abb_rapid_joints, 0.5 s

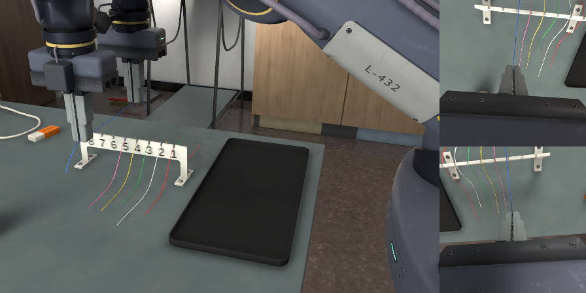R joints -11 60 10 43 -28 84 -69, 641 -95 956, 0 0 -100, 100 0 0, 2. L joints -12 61 11 42 -29 85 -68, 641 82 955, 0 0 -100, -100 0 0, 2. Torso joints 485. Base. Camera 287 592 1215, 24 -87 -43, -96 -28 2
T_ROB_R: MoveAbsJ [-11.1,60.3,9.7,42.7,-27.8,84.1,-69.0], vmax, fine, tool0;
T_ROB_R: g_MoveTo 1.7;
T_ROB_L: MoveAbsJ [-11.6,61.3,11.2,41.9,-28.8,84.5,-67.6], vmax, fine, tool0;
T_ROB_L: g_MoveTo 1.7;
Set_torso [485.4];
Set_base [0.0,0.0,0.0];

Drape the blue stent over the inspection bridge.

T_ROB_R: MoveAbsJ [-10.7,60.7,9.6,43.9,-27.9,82.4,-68.7], vmax, fine, tool0;
T_ROB_R: g_MoveTo 5.7;
T_ROB_L: MoveAbsJ [-11.3,61.7,11.1,42.9,-29.0,83.0,-67.4], vmax, fine, tool0;
T_ROB_L: g_MoveTo 5.8;
Set_base [0.2,-0.2,0.0];
